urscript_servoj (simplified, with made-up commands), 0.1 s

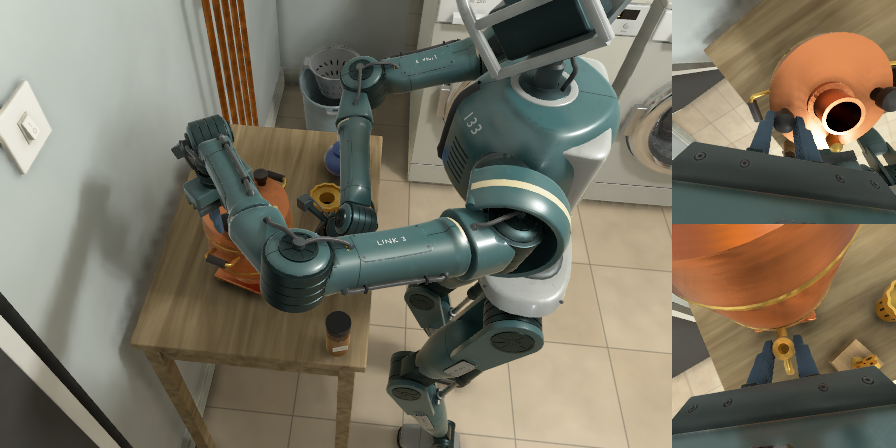R joints 78 -15 -107 87 -131 91 117, 391 137 109, 54 -8 -84, -15 -99 0, 27. L joints 102 37 -102 88 100 -85 -166, 514 187 247, 0 0 -100, -57 -82 0, 27. Torso joints 442. Base. Camera 160 772 1074, 15 -60 -79, -97 -26 2
right: servoj([1.3604, -0.2571, -1.8660, 1.5271, -2.2895, 1.5801, 2.0497])
right: rq_move(192)
left: servoj([1.7771, 0.6451, -1.7873, 1.5292, 1.7397, -1.4898, -2.8919])
left: rq_move(193)
set_torso([0.442])
set_base([0.000, 0.000, 0.0000])

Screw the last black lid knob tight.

right: servoj([1.3612, -0.2580, -1.8658, 1.5273, -2.2890, 1.5810, 2.0501])
right: rq_move(202)
left: servoj([1.7689, 0.6434, -1.7863, 1.5300, 1.7334, -1.4851, -2.9367])
left: rq_move(202)
set_base([0.000, 0.000, -0.0002])
